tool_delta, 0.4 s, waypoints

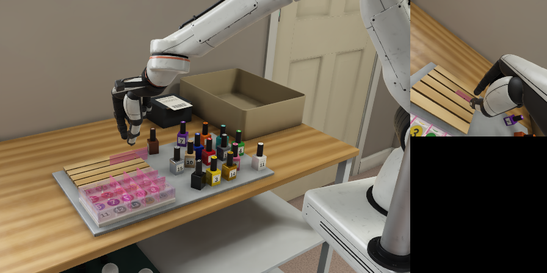R -182 483 1014, -7 100 6, -61 -9 78, 0, tips 21 51 177, 23 82 178, 9 62 105, -14 57 94, -30 55 85. Camera 593, 2 43 90, 100 -4 0

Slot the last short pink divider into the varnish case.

R487516520500497521500t500500500i500500500m500500500r500500500l500501499
